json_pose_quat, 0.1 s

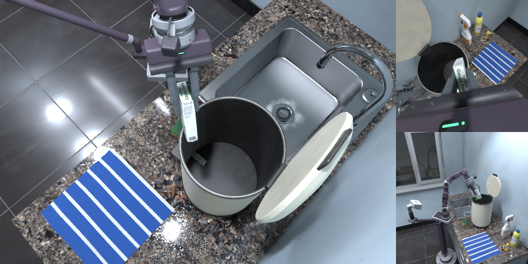R 478 70 456, 44 11 -89, 23 -97 0, 25. Camera 761 83 1038, -36 2 -93, 0 100 2
{"arm": {"position": [0.478, 0.070, 0.456], "rotation": [0.028, -0.966, -0.114, -0.231], "gripper": 0.025}}

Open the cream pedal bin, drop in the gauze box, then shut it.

{"arm": {"position": [0.497, 0.128, 0.452], "rotation": [0.037, -0.954, -0.125, -0.269], "gripper": 0.019}}
